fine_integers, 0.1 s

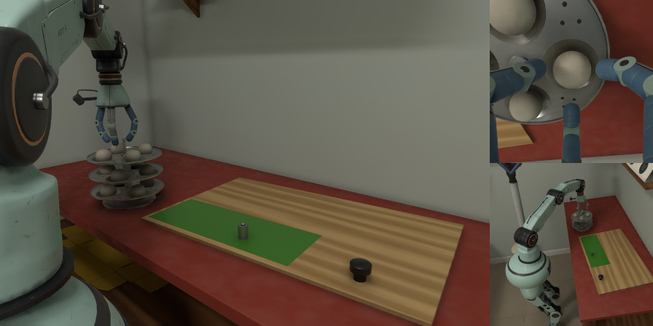R 425 547 170, 0 0 -100, 62 79 0, 51, tips 0 -34 146, 29 17 146, -29 17 146. Base. Camera -78 -383 362, 72 64 -26, 66 -75 -1
42537,54712,17045,10207,29660,6,5089,0,-3365,14622,2863,1702,14628,-2873,1698,14638,0,0,0

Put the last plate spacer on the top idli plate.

42548,54724,19690,10207,29666,-12,5148,0,-3406,14620,2922,1722,14624,-2926,1717,14633,-2,7,0
